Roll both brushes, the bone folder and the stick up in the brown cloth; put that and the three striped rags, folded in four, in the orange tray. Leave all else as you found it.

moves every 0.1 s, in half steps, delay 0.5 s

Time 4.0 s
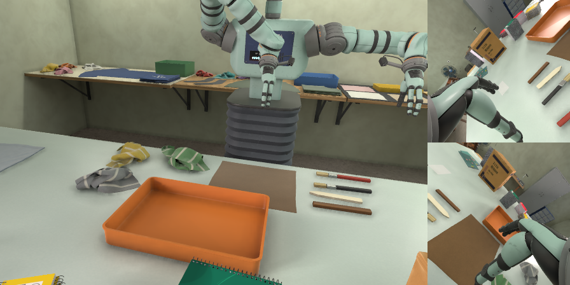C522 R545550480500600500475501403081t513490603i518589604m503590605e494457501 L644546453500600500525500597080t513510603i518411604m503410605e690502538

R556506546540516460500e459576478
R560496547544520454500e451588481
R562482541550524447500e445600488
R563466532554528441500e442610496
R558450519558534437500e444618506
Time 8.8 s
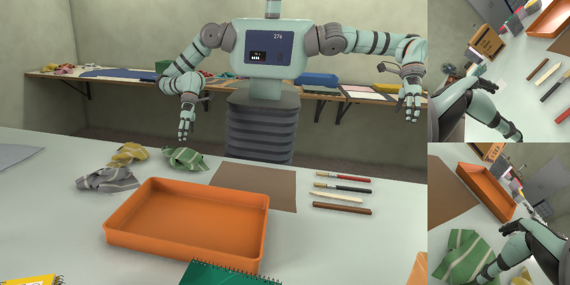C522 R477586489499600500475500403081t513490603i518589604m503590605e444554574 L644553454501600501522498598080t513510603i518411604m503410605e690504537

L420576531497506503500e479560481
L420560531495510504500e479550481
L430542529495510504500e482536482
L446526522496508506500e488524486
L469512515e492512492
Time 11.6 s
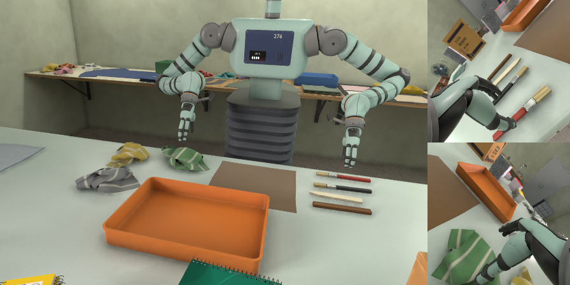C522 R477586489499600500475500403081t513490603i518589604m503590605e444554574 L615597466500600500524500597047t513491605i518431606m504431605e681535530

L501514502t502472491i499519494m500508497
L499512503t500501500i500500501m500500501
L500512500i500492502m500499501
L500512500
L501510502t499506502
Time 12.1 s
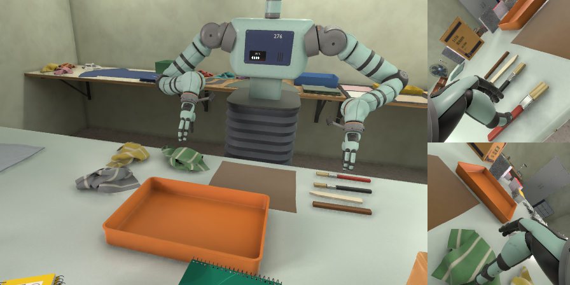C522 R477586489499600500475500403081t513490603i518589604m503590605e444554574 L615602466500600500525500597031t513483604i518440605m504439605e680537530

L501508502
L501506502
L501506502
L501504502
L501502502
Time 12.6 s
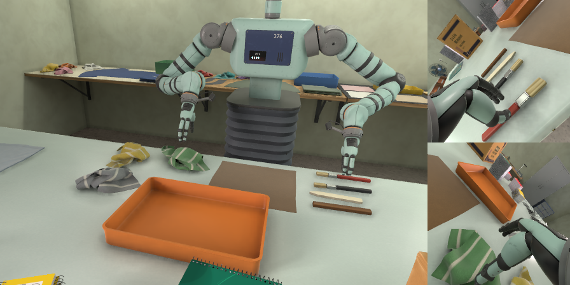C522 R477586489499600500475500403081t513490603i518589604m503590605e444554574 L615606466500600500525500597025t513479603i517442605m504441605e678540531

hold
hold
hold
L498498501
L498500501
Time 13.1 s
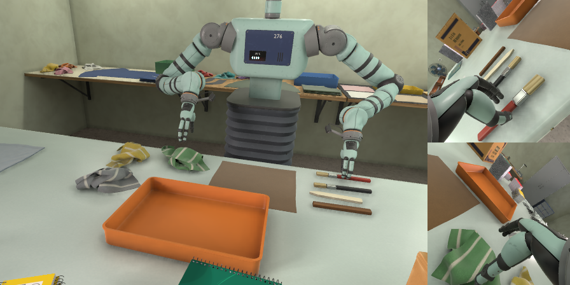C522 R477586489499600500475500403081t513490603i518589604m503590605e444554574 L615609466500600500525500597028t513481605i517440605m504441605e678541532

L501502502
L501504502
L499504503
L498502501
L500502500
L501502502
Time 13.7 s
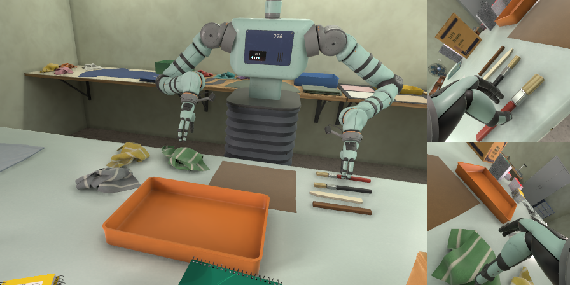C522 R477586489499600500475500403081t513490603i518589604m503590605e444554574 L615609466500600500525500597027t513481605i517440605m504441605e677542532

L501504502
L500504500
L500504500499500498500
L501496502
L501496502500500500500i501500500
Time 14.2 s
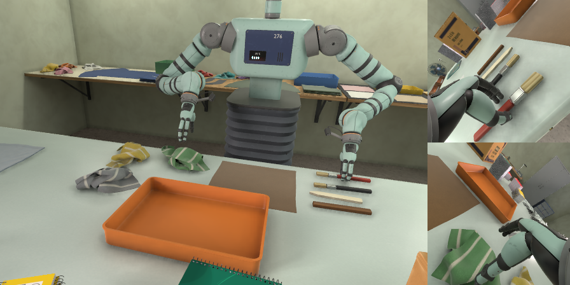C522 R477586489499600500475500403081t513490603i518589604m503590605e444554574 L615611466500600500525500597027t513481605i517440605m504441605e677542532

hold
hold
hold
hold
L501498502
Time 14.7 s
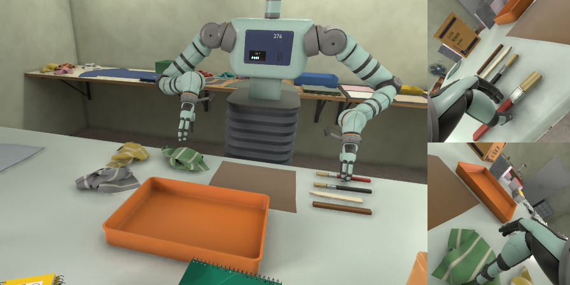C522 R476586489500600500475500403081t513490603i518589604m503590605e444554574 L615612466501600500526500597028t512481605i517440605m504441605e676543532

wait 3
Lt500501500
hold
Lt500495500i499504500m500504500
hold
L500500500i500504500m500504500
Lt500495500i500504500m500504500
L501498502t500495500i500504500m500504500
Lt500494499i500504500m500504500
Lt500494499i500505500m500504500
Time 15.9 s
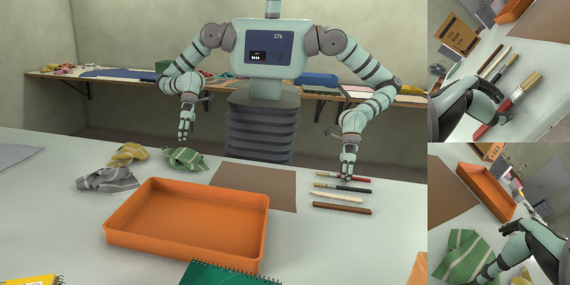C522 R477586489500600500475500403081t513490603i518589604m503590605e444554574 L615612466500600500525500597026t513480605i518441605m504441605e677543532

Lt500494500i500505500m500504500
Lt500499500i500502500m499500500
Lt501494498i500503499m500501499
Lt501488495i500507497m500503498
Lt502483494i499510496m501505498
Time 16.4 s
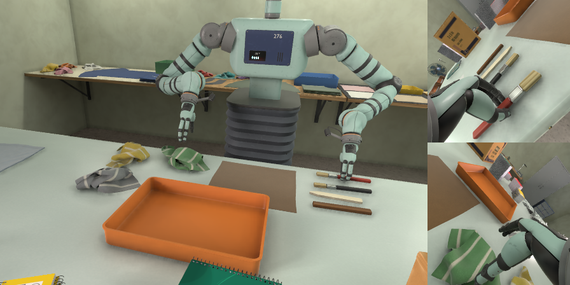C522 R477586489500600500475500403081t513490603i518589604m503590605e444554574 L615612466500600500526500597014t513474605i518448605m504448605e677543532

Lt502485495
Lt502485495i499510496m500506498
hold
hold
L498490501
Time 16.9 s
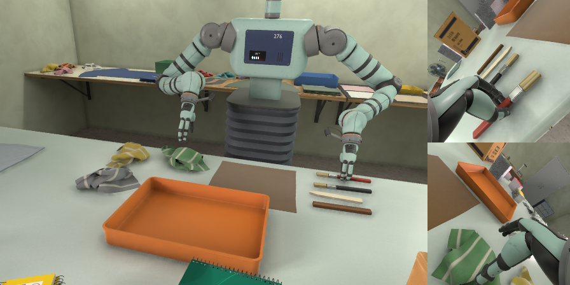C522 R477586489500600500475500403081t513490603i518589604m503590605e444554574 L615612466500600500525500597010t513472604i518450605m503449605e677543532

L496480502498498501500
L494474500
L492470501
L489470500
L485474500
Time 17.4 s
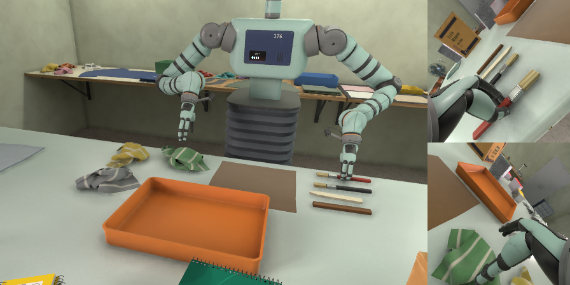C522 R477586489500600500475500403081t513490603i518589604m503590605e444554574 L615612466500600500525500597009t513472604i517450605m503450605e677543532

L471478499
L454482497
L431482496
L415482494t500485495
L404486494
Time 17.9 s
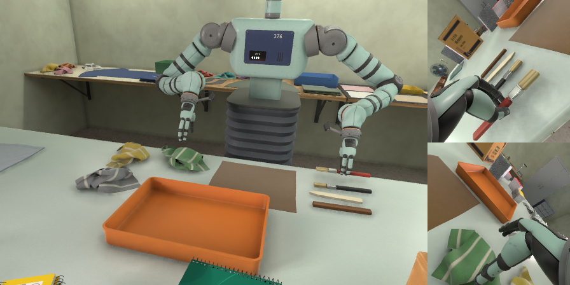C522 R477586489499600500475500403081t513490603i518589604m503590605e444554574 L614606466500600499525501597009t513472604i517450605m503450605e677542532

L398488494e417562461
L401490495e415554461
L403492497e413546467
L405496496e409538473
L403500497e408532475
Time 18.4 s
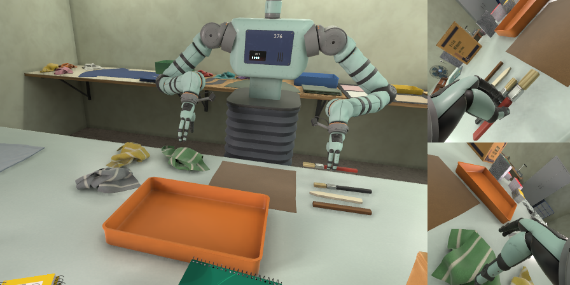C522 R477586489499600500475500403081t513490603i518589604m503590605e444554574 L599601465500600499525501597009t513472604i517450605m503450605e668552527

L401504495e405524474
L399506496e405518474
L402508497e411510478
L413510499e423502480
L435510499
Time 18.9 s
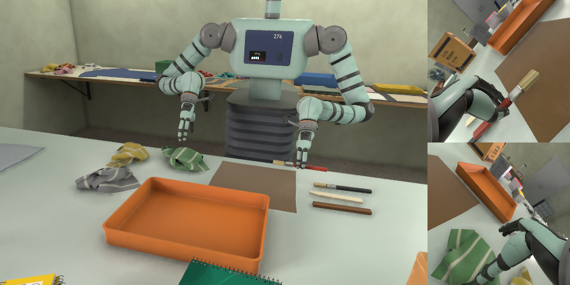C522 R476586489499600500475500403081t513490603i518589604m503590605e444554574 L571600463500600500525500597009t512472604i517450605m503450605e644566517

L455512501
L477512501
L490512502
L496514502
L499514503
